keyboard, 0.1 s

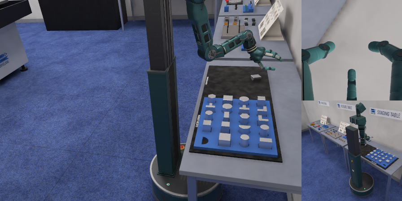R 680 715 1518, 89 39 -24, 41 -91 8, 73, tips 0 -45 153, 39 22 152, -39 22 152. Base. Camera 1708, -5 51 86, 100 10 0

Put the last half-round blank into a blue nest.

> f7 w18 k6 q8 j3
